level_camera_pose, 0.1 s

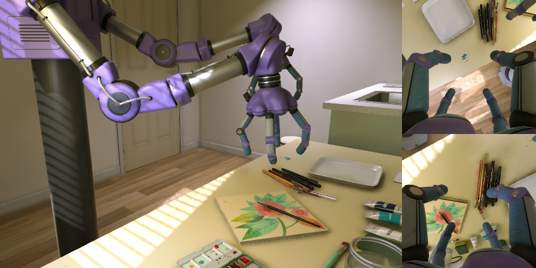R 210 255 810, 14 99 1, 94 -13 -31, 125, tips 0 -77 179, 67 0 179, 0 67 179, -67 0 179. L 283 152 1106, 13 96 -26, -39 -20 -90, 126, tips 0 77 179, 68 0 179, 0 -68 179, -68 0 179. Camera 1117, 0 25 97, 100 0 0
R553564452514599501594487469125t500500500i500500500m500500500r500500500 L571538527513596474461480410126t500500500i500500500m500500500r500500500

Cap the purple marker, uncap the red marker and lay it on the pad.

R554566458511599501594490469106t500510500i488500500m500488500r512500500 L572541527516593467459476412107t500491500i488500500m500512500r512500500
